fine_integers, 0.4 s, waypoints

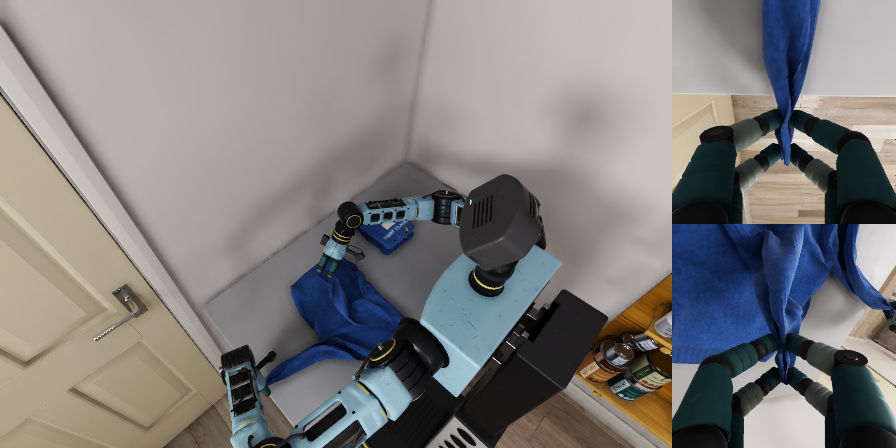R 476 69 139, -1 50 -87, -40 79 46, 0, tips 18 -10 129, 19 6 128, -19 8 129, -19 -8 129. L 370 443 52, 1 0 -100, -100 0 -1, 1, tips 18 11 129, 19 -7 128, -19 -8 129, -19 8 129. Base. Camera -25 480 1146, 48 -44 -76, -69 -72 -2
47632,6902,13914,-6015,28789,7745,2,1827,-975,12921,1857,647,12836,-1857,766,12878,-1857,-823,12923,37022,44256,5235,-22192,22191,-66,131,1772,1096,12918,1857,-654,12820,-1857,-843,12877,-1857,820,12872,0,0,0

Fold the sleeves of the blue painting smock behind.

49984,3704,11317,-3655,29538,7998,0,1851,771,12034,1857,-1805,11330,-1857,-1796,11271,-1857,1833,11307,37015,44186,5276,-22108,22208,-95,0,1842,-676,12018,1857,1823,11309,-1857,1696,11287,-1857,-1702,11290,-60,2,0
